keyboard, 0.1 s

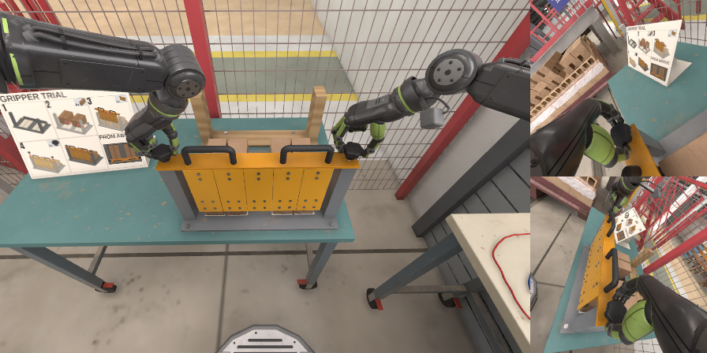R 205 378 401, 1 100 1, -91 1 41, 37, tips 16 19 125, 24 70 125, 6 72 125, -10 43 56, -22 42 51. L -242 380 396, 0 100 1, 100 0 -2, 38, tips 15 -20 125, 24 -73 126, 6 -73 125, -10 -43 56, -22 -42 51. Base. Head 0 50. Camera 684, 0 77 64, 100 0 0

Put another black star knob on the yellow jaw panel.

R> a1 f1 w1 e1 x15 L> a1 s1 e1 x14
